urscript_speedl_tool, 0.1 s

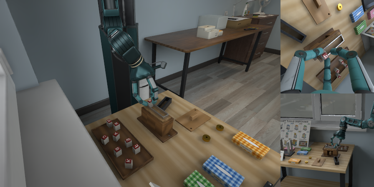R 36 361 524, 29 87 -40, -45 -24 -86, 25, tips 0 -22 152, 16 9 151, -18 11 152. Base. Camera 470, -1 53 85, 100 2 0

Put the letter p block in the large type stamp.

speedl(in_tool([0.000, 0.000, 0.000, 0.00, 0.00, 0.00]), a=5)
rq_move(209)
set_thumb([0.000, 0.000, 0.000])
set_index([0.000, 0.000, 0.000])
set_middle([0.000, 0.000, 0.000])
set_base([0.000, 0.000, 0.00])
